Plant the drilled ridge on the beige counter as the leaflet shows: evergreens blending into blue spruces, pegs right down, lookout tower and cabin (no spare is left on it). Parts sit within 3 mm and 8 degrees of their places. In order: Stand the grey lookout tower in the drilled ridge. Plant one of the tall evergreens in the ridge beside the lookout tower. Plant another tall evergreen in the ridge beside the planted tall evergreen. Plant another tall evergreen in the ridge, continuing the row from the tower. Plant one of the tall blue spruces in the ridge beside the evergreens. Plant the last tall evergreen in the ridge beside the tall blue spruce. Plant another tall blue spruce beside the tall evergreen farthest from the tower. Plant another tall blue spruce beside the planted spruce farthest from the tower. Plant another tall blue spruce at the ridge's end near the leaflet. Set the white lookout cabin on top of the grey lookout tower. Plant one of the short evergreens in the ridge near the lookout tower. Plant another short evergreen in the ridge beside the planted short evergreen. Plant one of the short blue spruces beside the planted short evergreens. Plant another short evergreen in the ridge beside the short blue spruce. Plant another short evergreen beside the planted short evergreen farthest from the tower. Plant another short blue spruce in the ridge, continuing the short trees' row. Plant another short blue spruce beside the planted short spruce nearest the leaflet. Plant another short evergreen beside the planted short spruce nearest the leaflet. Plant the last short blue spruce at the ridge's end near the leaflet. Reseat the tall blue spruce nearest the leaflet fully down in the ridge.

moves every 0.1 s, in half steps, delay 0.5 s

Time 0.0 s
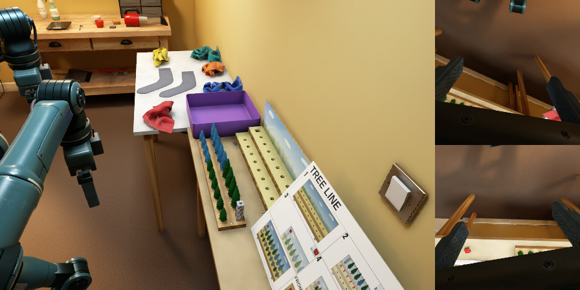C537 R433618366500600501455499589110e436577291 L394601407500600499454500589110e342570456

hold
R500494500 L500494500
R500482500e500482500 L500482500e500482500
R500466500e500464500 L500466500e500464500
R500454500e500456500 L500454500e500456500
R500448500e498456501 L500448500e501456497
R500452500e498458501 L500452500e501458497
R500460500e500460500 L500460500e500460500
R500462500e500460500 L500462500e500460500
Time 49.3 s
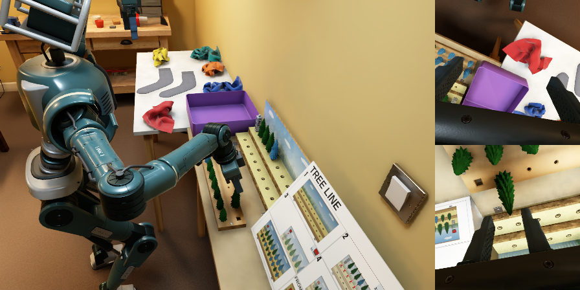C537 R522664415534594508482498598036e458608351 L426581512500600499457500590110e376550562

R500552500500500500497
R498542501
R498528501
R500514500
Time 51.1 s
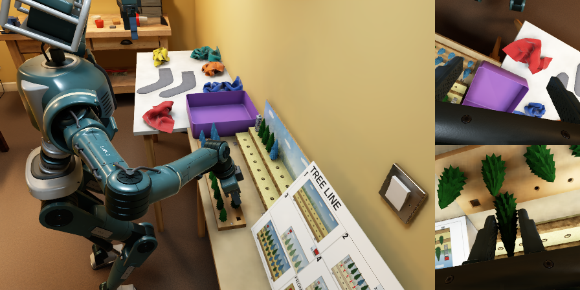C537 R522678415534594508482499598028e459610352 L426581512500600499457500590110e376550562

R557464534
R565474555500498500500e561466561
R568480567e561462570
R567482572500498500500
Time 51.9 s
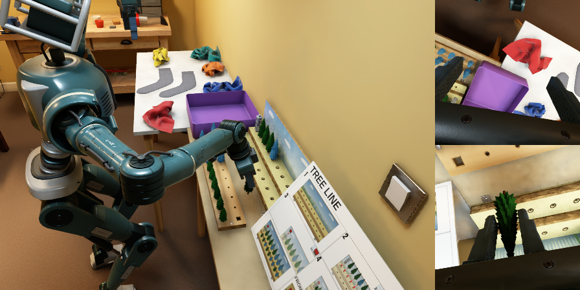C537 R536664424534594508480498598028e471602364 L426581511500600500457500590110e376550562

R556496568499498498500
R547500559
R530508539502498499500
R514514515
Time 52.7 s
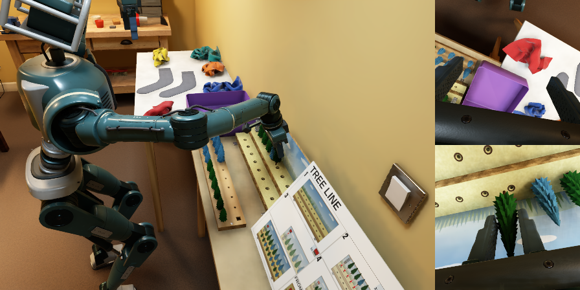C537 R561660456533594510478497597028e488600399 L426581512500600500457500590110e376550562

hold
hold
R500512500
R500524500
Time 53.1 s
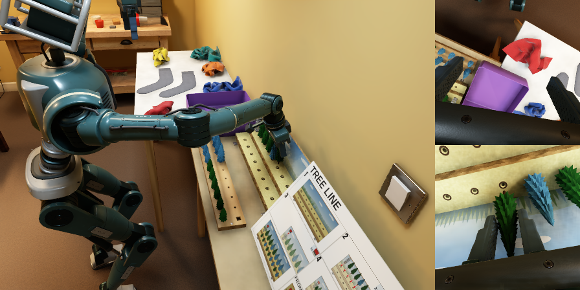C537 R562662456533594511477497597028e488601400 L426581512500600499457500590110e376550562

R501528497
R501522497
R501516497
R501516497
R501514497498500501500
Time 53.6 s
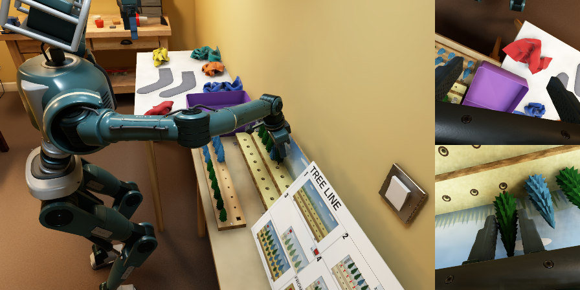C537 R562664456533594511477497597028e489603400 L426581512500600499457500590110e376550562

R501508497
R501504497
hold
hold
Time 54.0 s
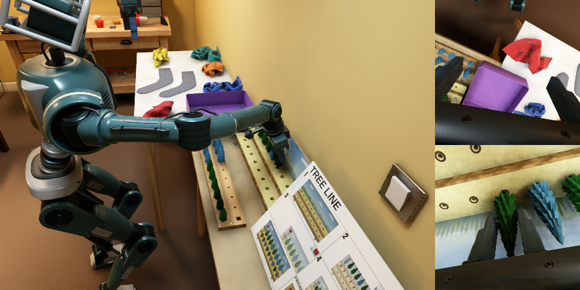C537 R562668456533594511477496597028e489604400 L426581512500600499457500590110e376550562

R501502497500500500508
hold
R500500500
hold
hold
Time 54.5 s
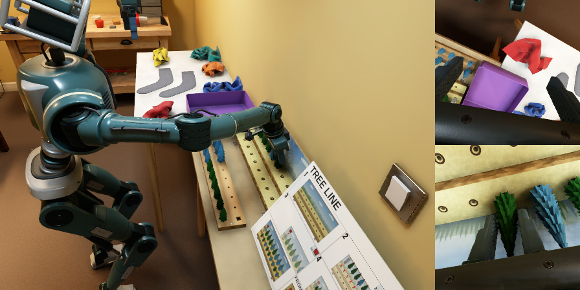C537 R562669456533594511477497597028e489605400 L426581512500600499457500590110e376550562

hold
hold
R487484497e497482490
R472468494
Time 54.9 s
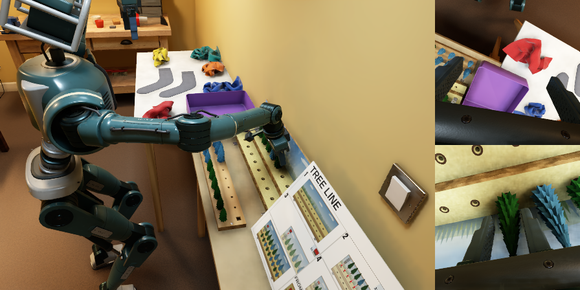C537 R562670456533594511477497597036e489605400 L426581512500600499457500590110e376550562

R447456488
R422456487
R406464504
R401476524498500501500
R401484539
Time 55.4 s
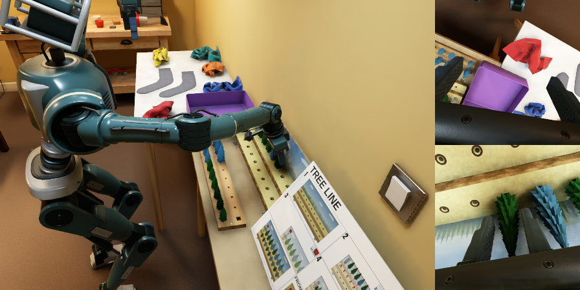C537 R560667455533594511477497597036e488602397 L426581512500600499457500590110e376550562

R402488550498498501500e496476506
R404494554e501476520
R406502553500498500500
R418518547
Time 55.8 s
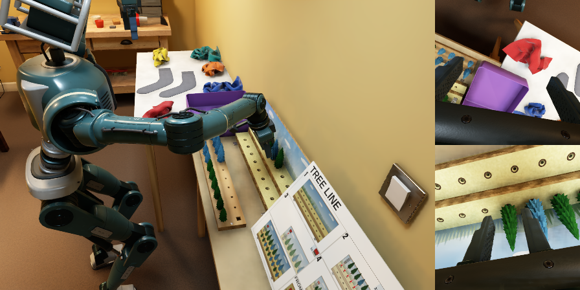C537 R543659455533594511477497597036e483596386 L426581511500600499457500590110e376550562

R434532539
R460538524
R485532510500500500500
R496518502
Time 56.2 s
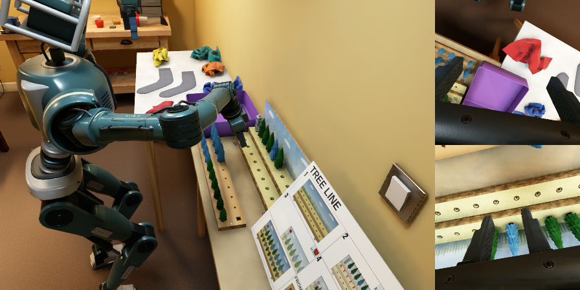C537 R522657466533594510476498597036e483591389 L426581512500600499457500590110e376550562

hold
R500500500
hold
R500504500
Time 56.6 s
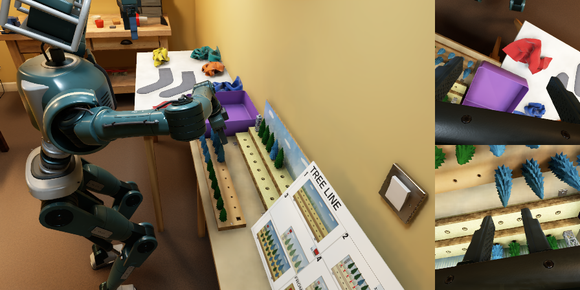C537 R509663473533594510476498597036e485593394 L426581512500600499457500590110e376550562

R499520498
R499540498
R501552497
R501552497498500501497e506514513
R500542500e505512511
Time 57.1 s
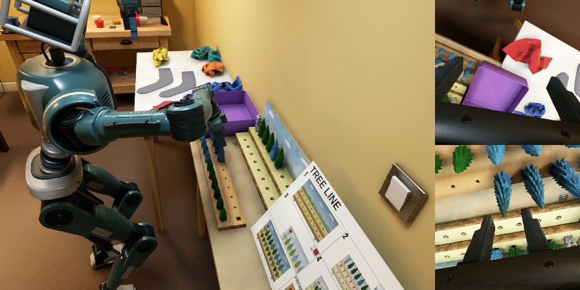C537 R509665473533594510476498597036e486593394 L426581512500600499457500590110e376550562

R500528500500498500497e504512507
hold
R500502500500500500497
hold
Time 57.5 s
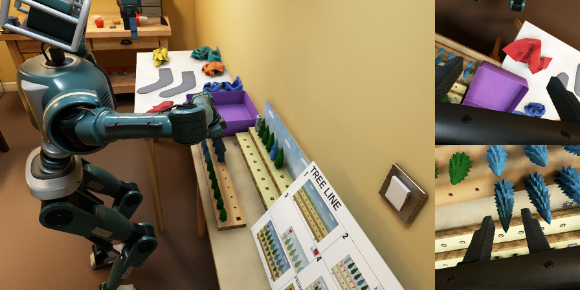C537 R509674472533594510476498597036e487597396 L426581512500600499457500590110e376550562

R500500500500500500497
hold
R500500500500500500497
hold
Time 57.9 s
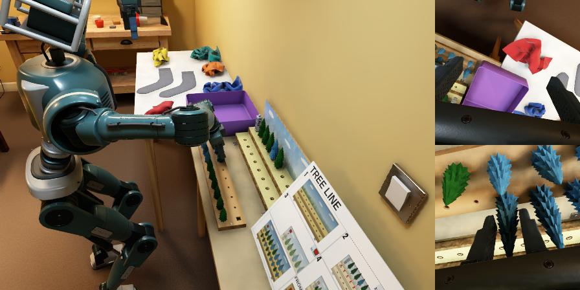C537 R509679472533594510475498597028e487599397 L426581511500600499457500590110e376550562

hold
R500490500
R500480500
R500468500
R505460502
R528454502
R555454498500502500500
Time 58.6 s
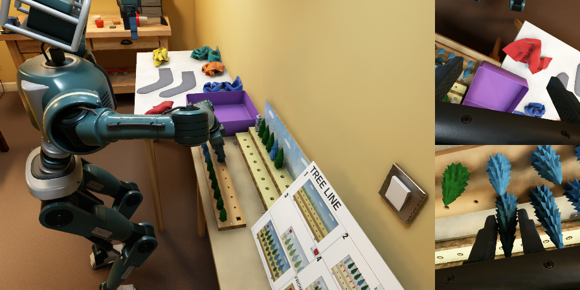C537 R509679472532594510476499597027e487598397 L426581512500600499457500590110e376550562

R571462476498502501500
R578470451498502501500
R580476432
R577480425497502499500
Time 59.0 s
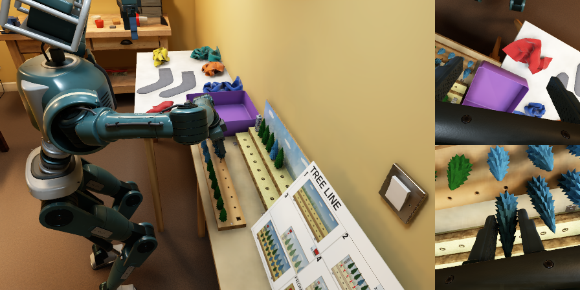C537 R511671473533594510475498597027e486595396 L426581512500600499457500590110e376550562

R577484425497502499500e489502468
R580484427e491500478
R586484435498504501500
R593488448
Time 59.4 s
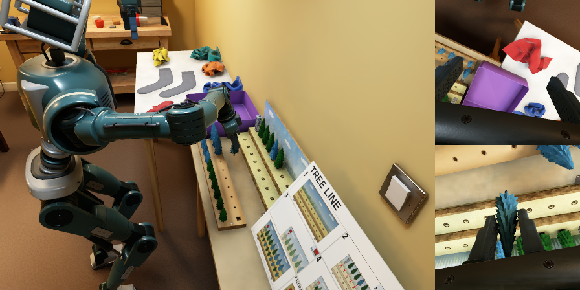C537 R526663465532594509477499597027e484595389 L426581512500600499457500590110e376550562

R592498475497502499500
R584506494
R556516506
R525522506
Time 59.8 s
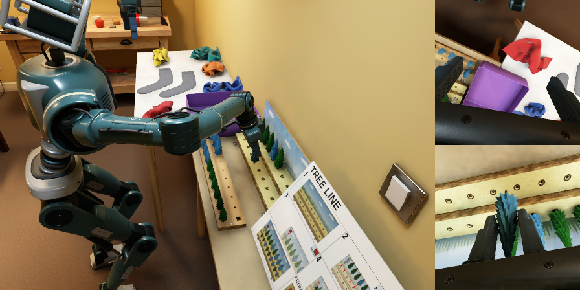C537 R544659449533594507478500598027e483596385 L426581512500600499457500590110e376550562

R508516503
hold
hold
hold
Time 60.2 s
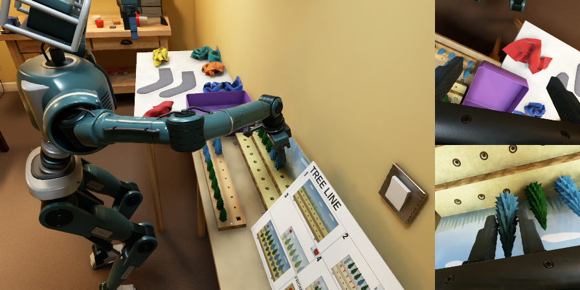C537 R563659444532595506480501598027e487599394 L426581512500600499457500590110e376550562

R498512501499500498500
R498524501498500496500
R499526498
R501522497
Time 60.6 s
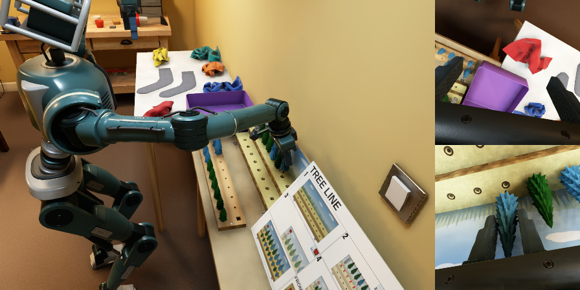C537 R565662444533594506480501598027e487601396 L426581512500600499457500590110e376550562

R501518497
R501516497
R501512497498500501500
R501508497
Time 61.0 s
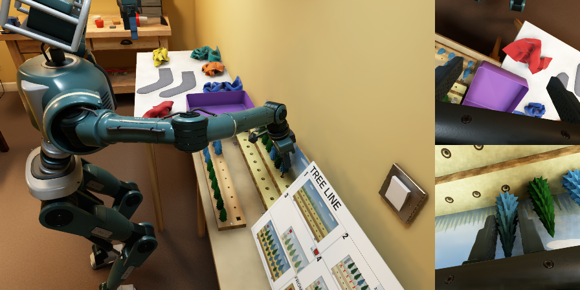C537 R564666444534594505480502598027e487602395 L426581512500600499457500590110e376550562

hold
hold
hold
R499502498500500500508
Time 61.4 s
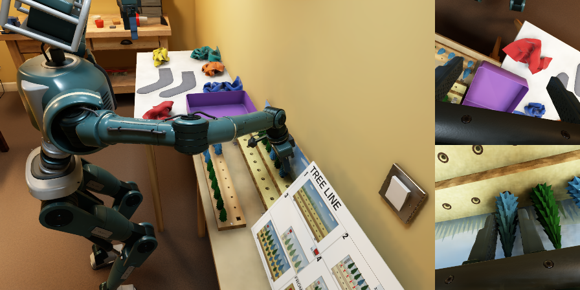C537 R565669444534594505480502598027e488603395 L426581512500600499457500590110e376550562

hold
R499500498
R500498500
hold
hold
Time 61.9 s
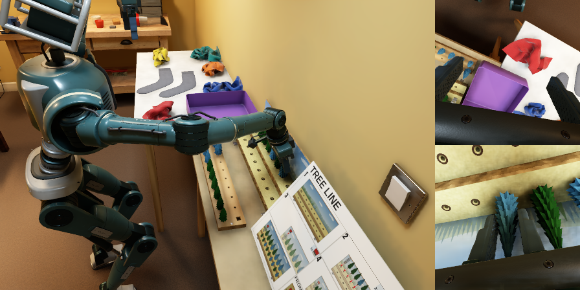C537 R565670444534594505480502598032e488604395 L426581512500600499457500590110e376550562

hold
hold
hold
R489486501
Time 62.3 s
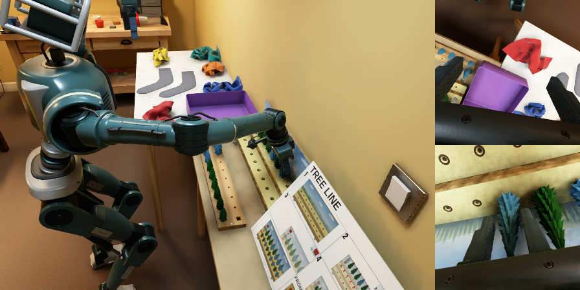C537 R565670444534594505480502598035e488604395 L426581512500600499457500590110e376550562

R475472499
R451458495
R430456499
R423468520501498502500e480468463
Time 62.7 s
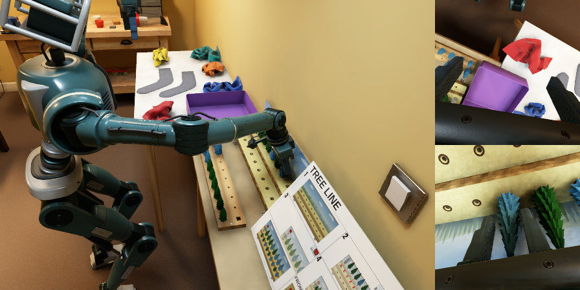C537 R565670444534594505480502598035e488604395 L426581512500600499457500590110e376550562

R423484547503498501500e490474489
R425494566e500484509
R430500575501498502500
R435502581503496501500
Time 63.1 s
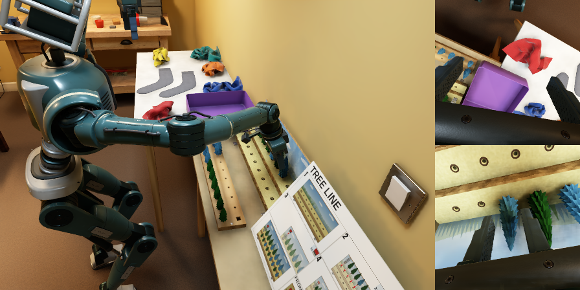C537 R555661443534594505480502598035e484598387 L426581511500600499457500590110e376550562

R436504583
R436504583
R436504583503498501500e510486557
R431504578503496501500
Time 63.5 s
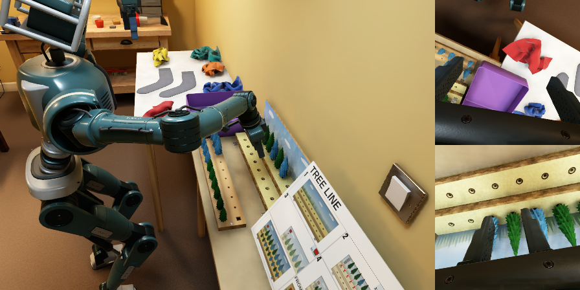C537 R538659456534594507478501598035e484594388 L426581511500600499457500590110e376550562

R431504567
R433506542503498501500
R439510517
R462516503
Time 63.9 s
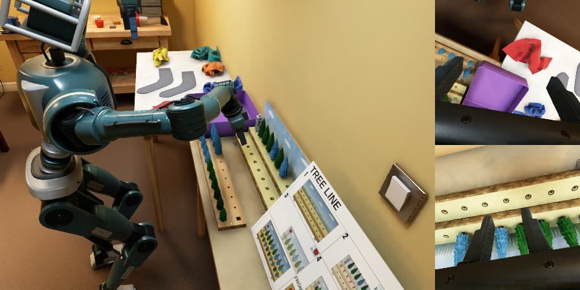C537 R524660475533594508477500597035e486592399 L426581512500600499457500590110e376550562

R482522500
R495516498
R499506498
hold
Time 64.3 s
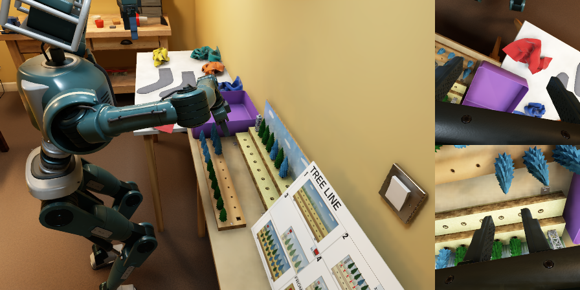C537 R509662484533594510475498597035e487591406 L426581512500600499457500590110e376550562

R500500500
R500504500
R500520500
R499540498
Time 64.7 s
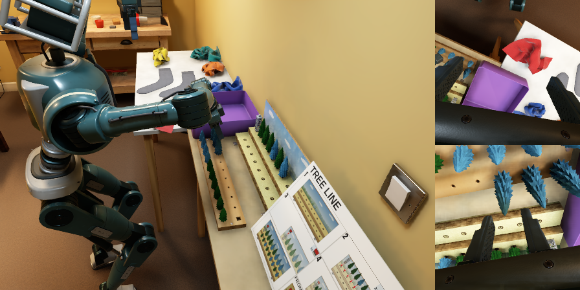C537 R507665484533594510475498597035e487592406 L426581511500600499457500590110e376550562

R499550498e504518509
R499552498500498500497e504518509
R500542500
R500528500500500500497
R500514500
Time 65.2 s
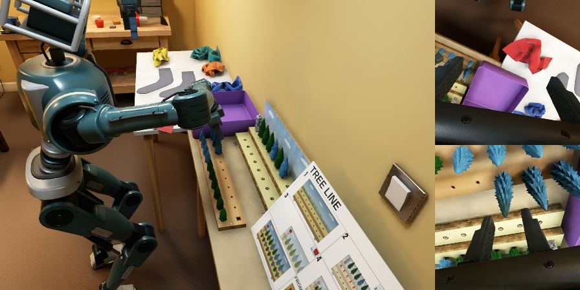C537 R507668484532594510475498597035e488594407 L426581512500600499457500590110e376550562

R500504500500500500497
R500500500
R500500500500500500497
R500498500
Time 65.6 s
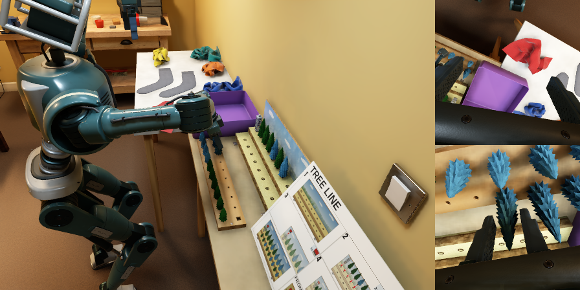C537 R507678484532594510474498597029e489597409 L426581512500600499457500590110e376550562

R500490500
R500480500
R500468500
R504460500
R526456503500502500500
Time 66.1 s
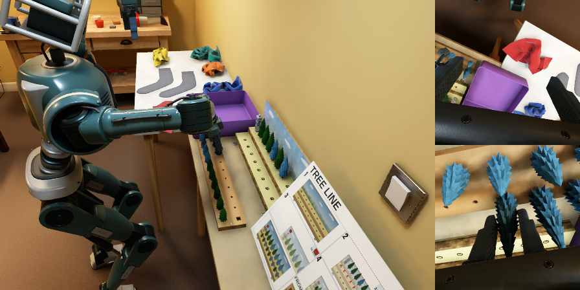C537 R507679484532594510475498597028e489598409 L426581512500600499457500590110e376550562

R546458498
R559466471500502500500
R565474441500502500500
R565482424498502501500
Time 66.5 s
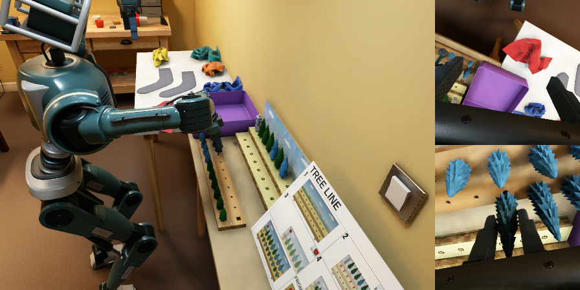C537 R507673484533594510474498597027e488595407 L426581512500600499457500590110e376550562

R562484418498504501500e486498440
R561486415
R559488411498502501500
R559490411499504503500
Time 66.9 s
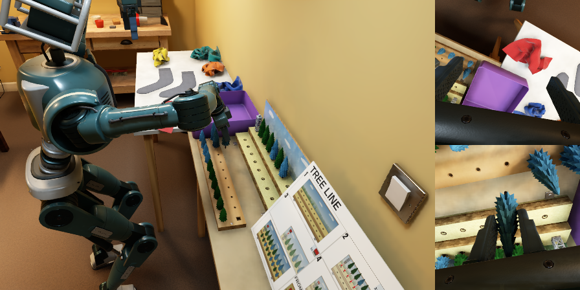C537 R517665480533594510476498597027e487593401 L426581512500600499457500590110e376550562

R560488413
R563488416
R567490418497504499500
R573492426e498500496
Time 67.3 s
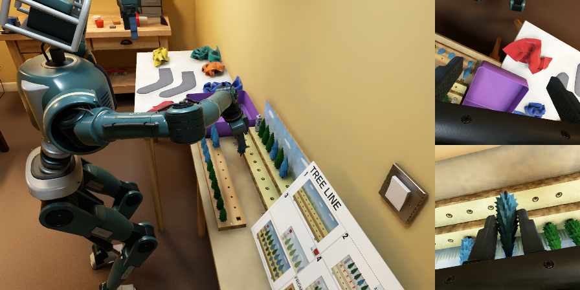C537 R531662461532594508478499597027e484594387 L426581512500600499457500590110e376550562

R580492441498502501500e508502516
R583498468498502501500
R577508493
R552518506499502498500
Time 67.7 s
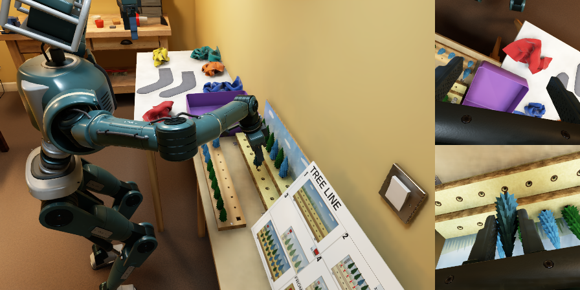C537 R545659442532595508480499598027e481597379 L426581511500600499457500590110e376550562

R523522506
R505514502
hold
R501500502
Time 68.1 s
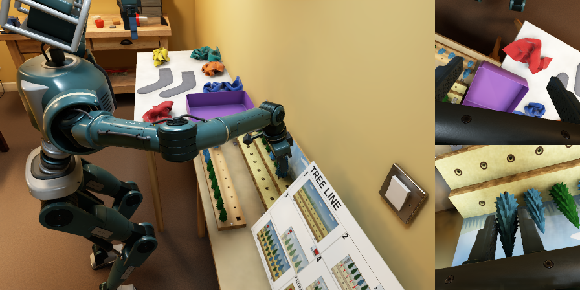C537 R562658431531595506482500598027e485599387 L426581511500600500457500590110e376550562

R501500502
R500502500
R500514500
R500524500
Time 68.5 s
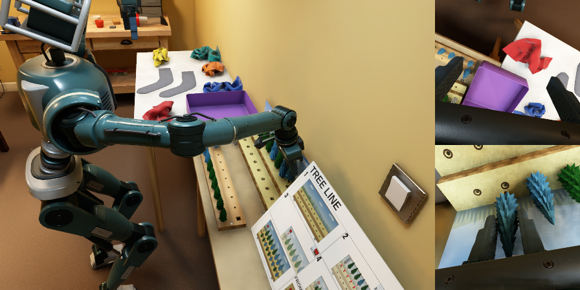C537 R567662432532595505482500598027e486601390 L426581511500600499457500590110e376550562

R500526500
R499522498
R501518497
R501514497
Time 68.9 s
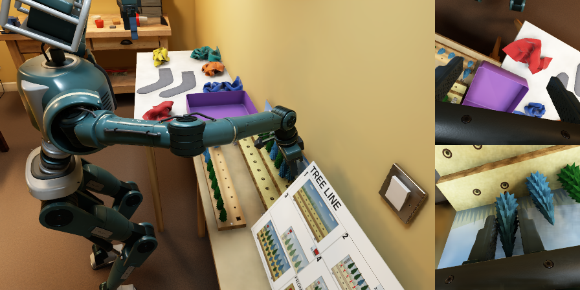C537 R567662432532595505482500598027e486602390 L426581512500600499457500590110e376550562

R501512497
R501508497
R501504497
hold
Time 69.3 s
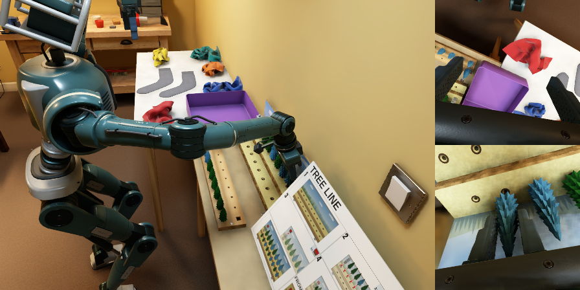C537 R567667432532595505482500598027e486604390 L426581512500600499457500590110e376550562

hold
R501502497498500501508
hold
hold
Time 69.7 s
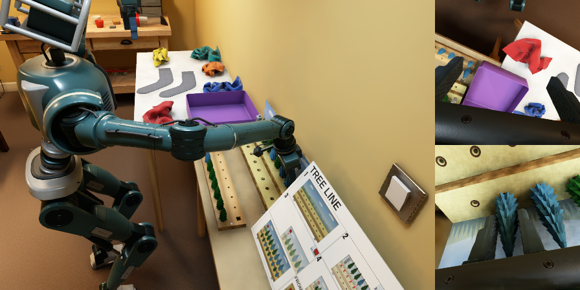C537 R567669432532595506482500598027e486604390 L426581512500600499457500590110e376550562

hold
hold
hold
R489486501
R477470498
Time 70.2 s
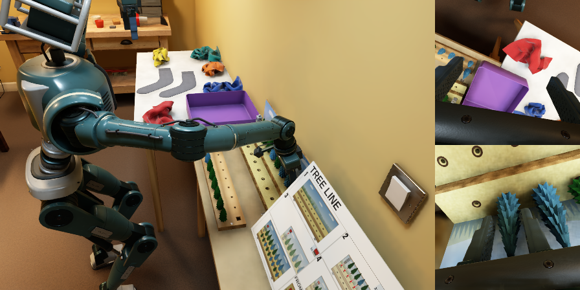C537 R568670432531595505482500598035e486605391 L426581511500600499457500590110e376550562

R463456498
R453450508502500499500
R444460532502498499500
R437474558e493474495
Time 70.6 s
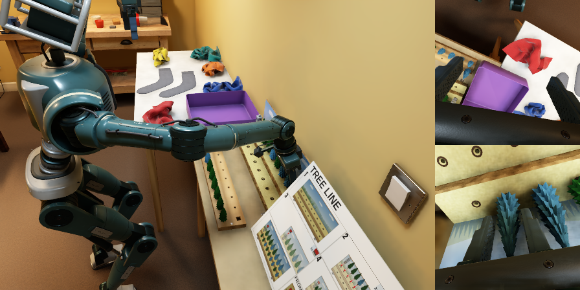C537 R567669432531595505482500598035e486604390 L426581512500600499457500590110e376550562

R435480572500498500500e497472508
R433482577
R433484577500498500500
R434486579502496499500
